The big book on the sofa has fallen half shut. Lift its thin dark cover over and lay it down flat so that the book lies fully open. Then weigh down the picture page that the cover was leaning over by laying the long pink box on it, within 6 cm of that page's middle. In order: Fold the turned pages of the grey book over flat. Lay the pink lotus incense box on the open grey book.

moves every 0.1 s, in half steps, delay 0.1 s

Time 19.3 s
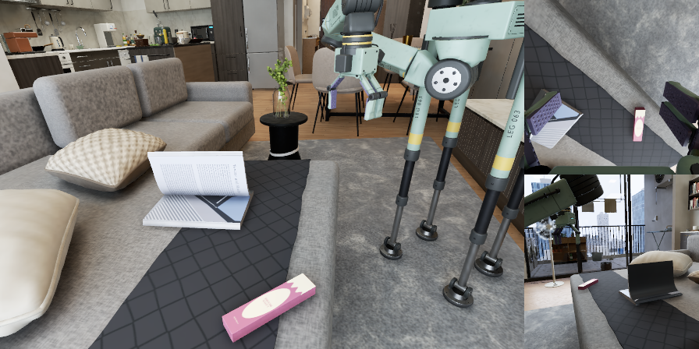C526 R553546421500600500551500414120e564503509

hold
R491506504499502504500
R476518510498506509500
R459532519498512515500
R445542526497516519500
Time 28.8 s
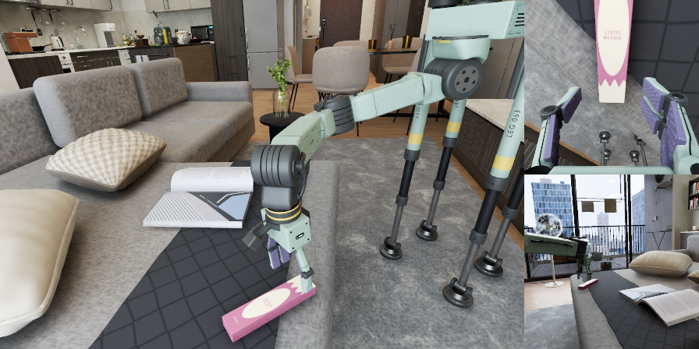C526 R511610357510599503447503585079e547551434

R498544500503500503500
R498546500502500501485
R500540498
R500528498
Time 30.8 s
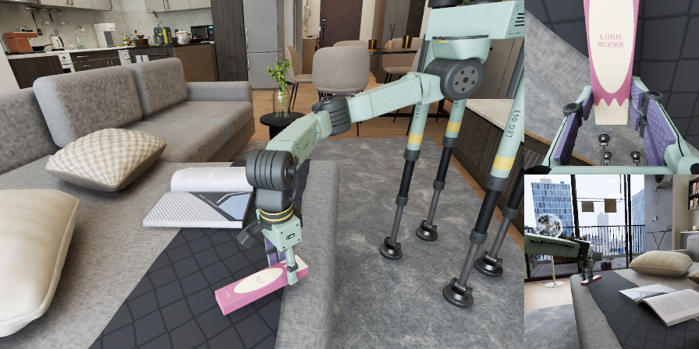C526 R507613365509599505453500588044e545552441

R484488535502508500500
hold
hold
R500500500
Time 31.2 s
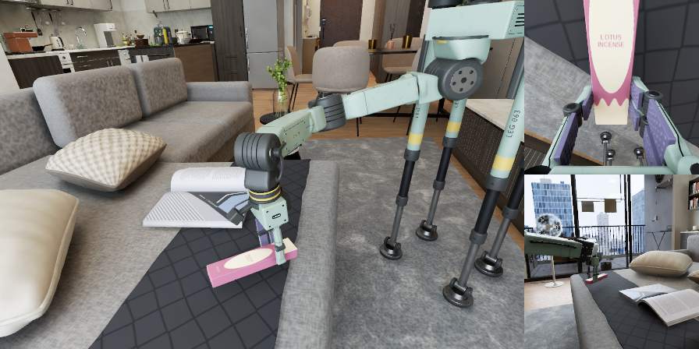C526 R503610374509599505459499591044e544552447

R499498502
R490492519500504500500
R481488540500510500500
R469484564500514500500
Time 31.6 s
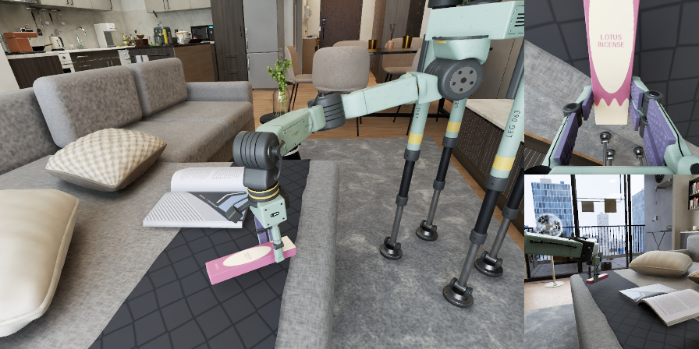C526 R501609376509599505460499592044e544552448

R461482580500516498500
R455484592500520498500
R452486597500520500500
R453488599502520500500
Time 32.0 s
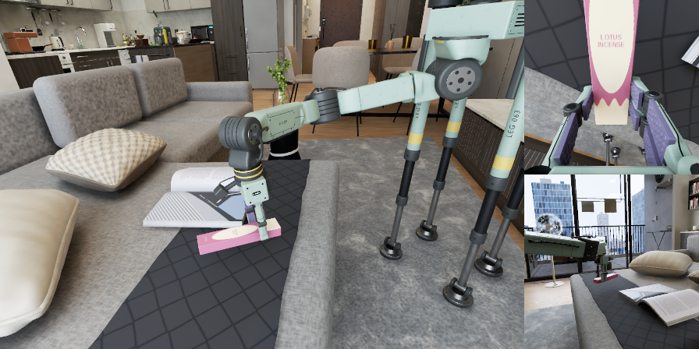C526 R492605396511599503474500597044e543550463

R453490599502520500500
R452496601502522500500
R453498599500520500500
R454500596500520500500
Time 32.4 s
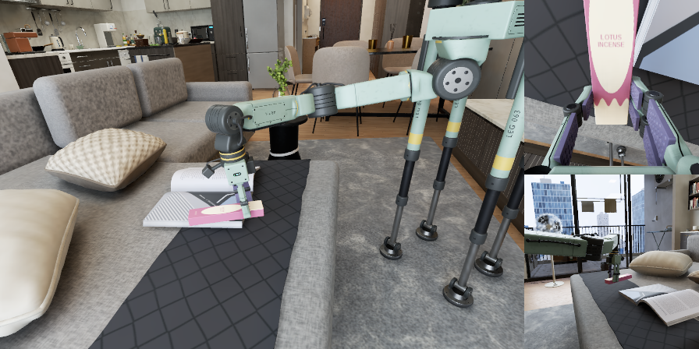C526 R482604417512599502489499599044e544548472

R452504597502520500500
R452510597502520501500
R454516594502520501500
R461526582500518502500
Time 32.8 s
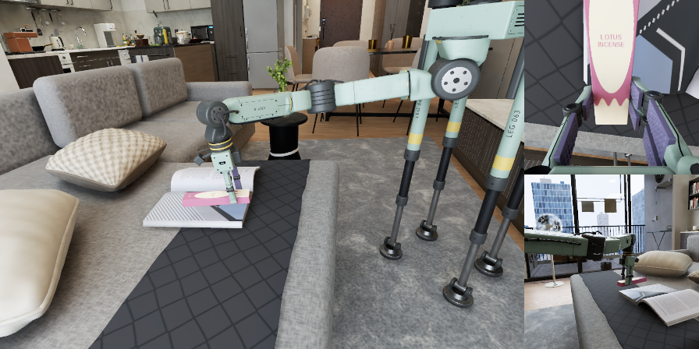C526 R473606435513599501502499600044e545547476

R468534568500514500500
R478538545502510501500
R488538524502506501500
R494532510
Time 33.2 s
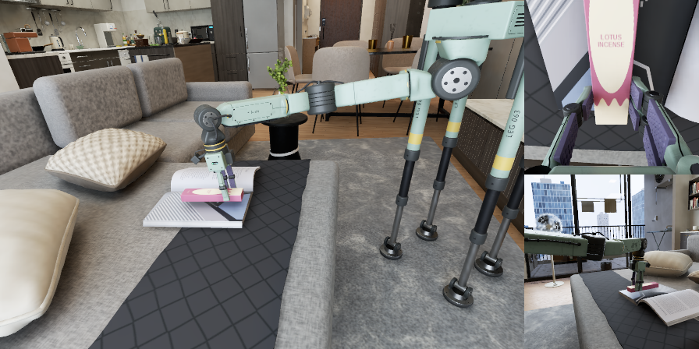C526 R467614447513599500512498599044e545548475

R499522502
R500510500
hold
hold
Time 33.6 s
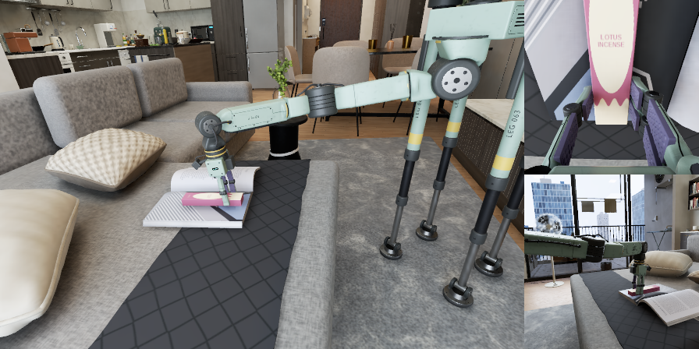C526 R467617448513599500512498599044e545550475

hold
R500504498
R500506498500500500520
hold
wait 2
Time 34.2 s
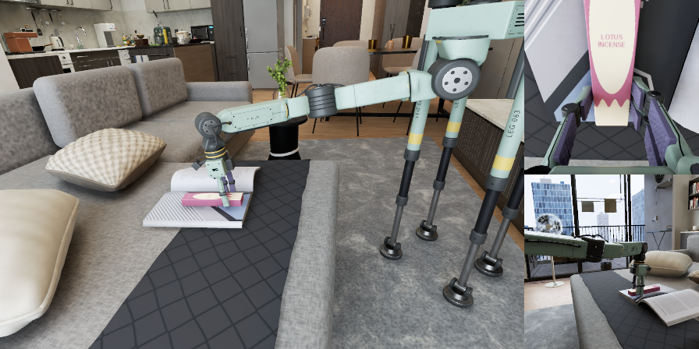C526 R467617448513599501512498599050e545550474

hold
hold
R500496502500500500511
R504474501
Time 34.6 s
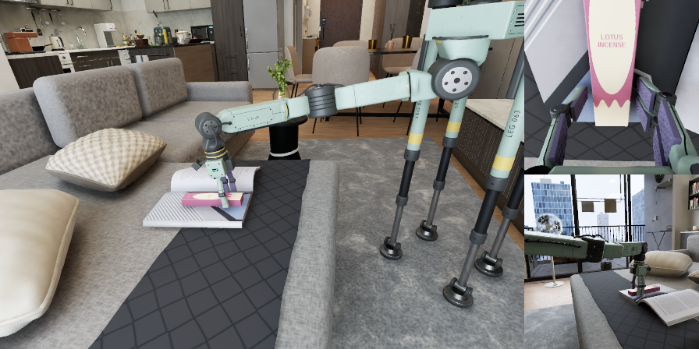C526 R467617448513599501512498599064e545550474

R511446501e505488530
R523422502e508484546
R534416504
R544414503
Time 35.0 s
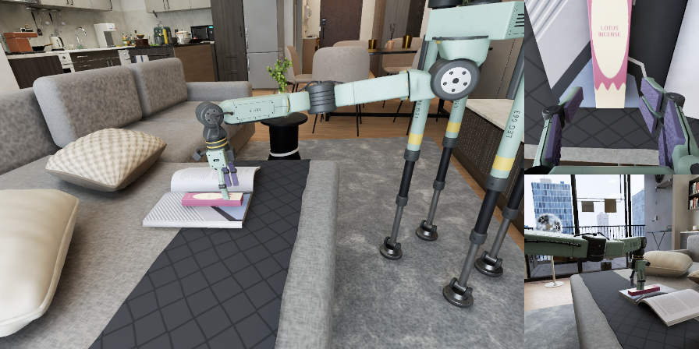C526 R470605448512599501512498599075e547547483

R550418502e517460560
R548432502e516444554
R540450502e515444542
R525474502e510466524
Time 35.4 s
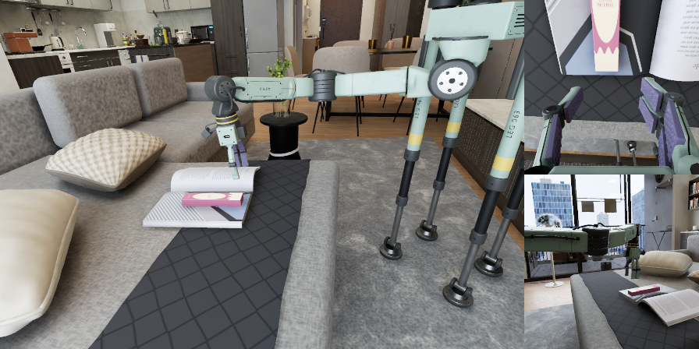C526 R479589449512599501512498599075e550537495

R511492501
hold
hold
hold
